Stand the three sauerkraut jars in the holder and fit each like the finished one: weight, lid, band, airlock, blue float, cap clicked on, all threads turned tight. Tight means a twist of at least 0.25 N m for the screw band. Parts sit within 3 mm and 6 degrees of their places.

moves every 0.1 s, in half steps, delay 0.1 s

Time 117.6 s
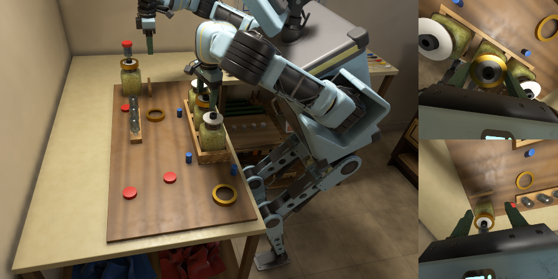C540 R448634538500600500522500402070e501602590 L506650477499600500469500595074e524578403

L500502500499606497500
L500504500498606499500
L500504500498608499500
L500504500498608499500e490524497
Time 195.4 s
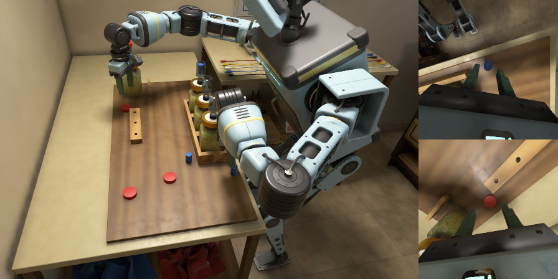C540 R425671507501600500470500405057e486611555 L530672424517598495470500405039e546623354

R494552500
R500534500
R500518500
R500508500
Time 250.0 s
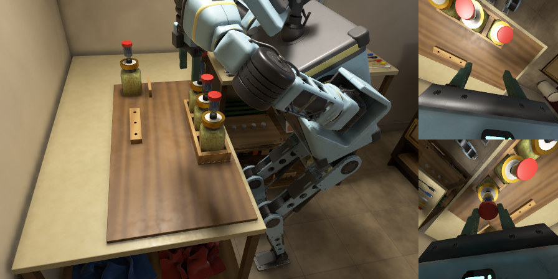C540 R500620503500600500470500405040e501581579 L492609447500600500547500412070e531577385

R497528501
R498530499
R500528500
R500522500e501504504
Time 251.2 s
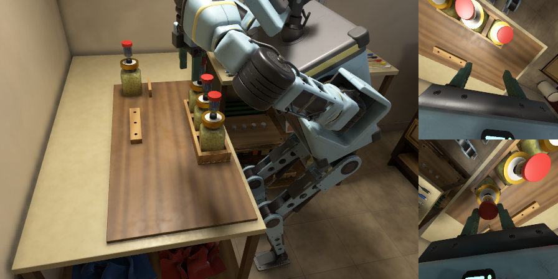C540 R499627503500600500470500405040e501584580 L492609447500600500547500412070e531577385

hold
hold
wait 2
R500500500497500495500
R500498500495500488500
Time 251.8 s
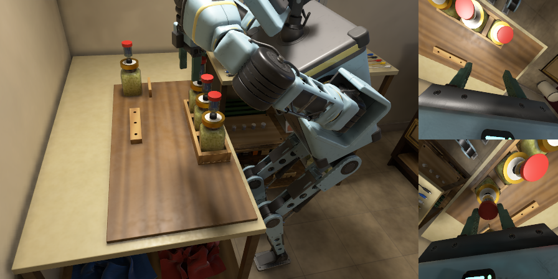C540 R500626503501600500470500405040e501584580 L492609447500600500547500412070e531577385

R499500502495500484500
R497500501495500484500
R497500501494500485500
R498502499495500488500
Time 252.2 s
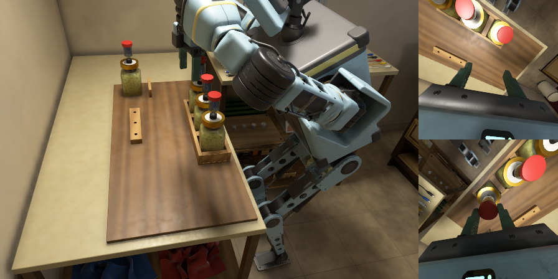C540 R499626503512599496470500405040e500587582 L492609447500600500547500412070e531577385

R500504500498500493500
R500504500
R502504501
R502504501
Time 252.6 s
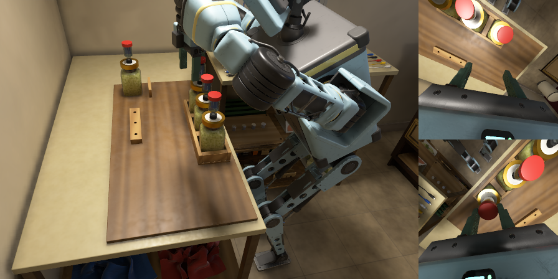C540 R499627503517598494470500405040e500588582 L492609447500600500547500412070e531577385

hold
R503500499
hold
R503500499
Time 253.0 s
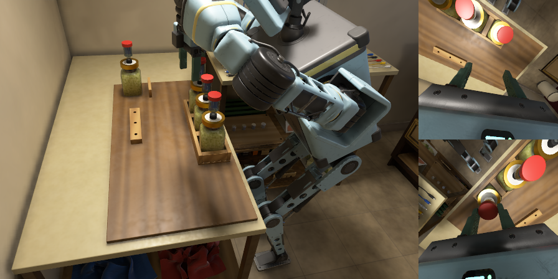C540 R500627503517598494470500405040e500588582 L492609447500600500547500412070e531577385

R503502499
hold
hold
hold
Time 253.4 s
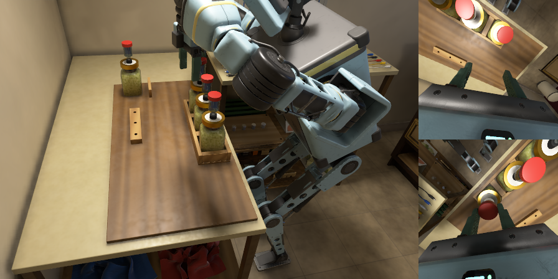C540 R500627503517598494470500405040e500588582 L492609447500600500547500412070e531577385

R500500500503500503500
R500500500504500508500
R500502500503500511500
R500502500503500511500
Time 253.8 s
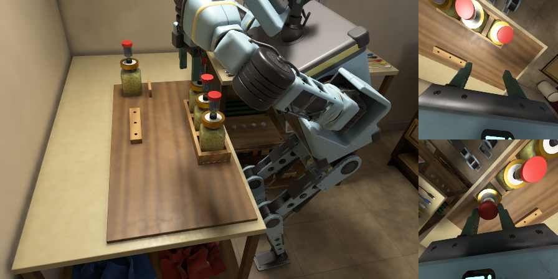C540 R500628503512599496470500405040e500587581 L492609447500600500547500412070e531577385

R500502500503500511500
R500502500503500509500
R500502500505500510500
R500502500505500510500
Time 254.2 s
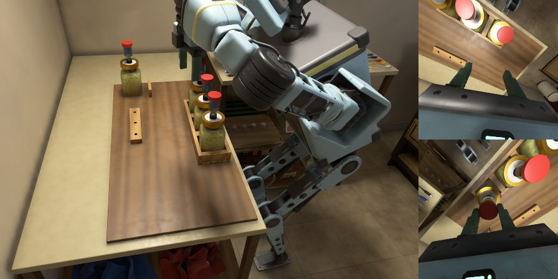C540 R500628503503600499470500405040e500586580 L492609447500600500547500412070e531577385

R500502500502500507500
hold
hold
hold
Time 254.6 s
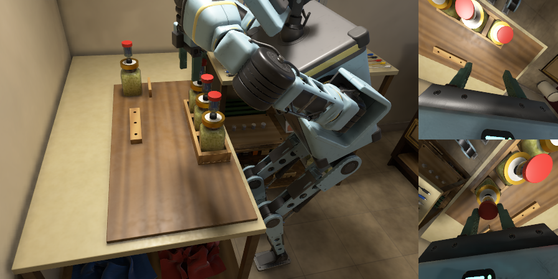C540 R500628503500600500470500405040e500585580 L492609447500600500547500412070e531577385

R500504500
R500510500
R500514500
R500514500
R500518500
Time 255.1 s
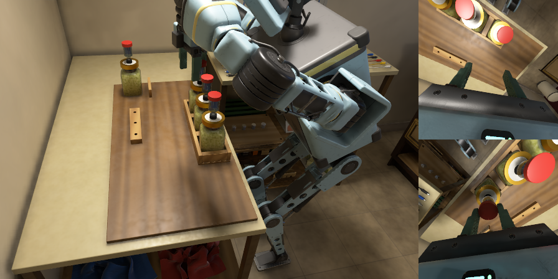C540 R500630503500600500470500405040e500586580 L492609447500600500547500412070e531577385

R500522500
R500522500e499504502
R500520500
R500512500
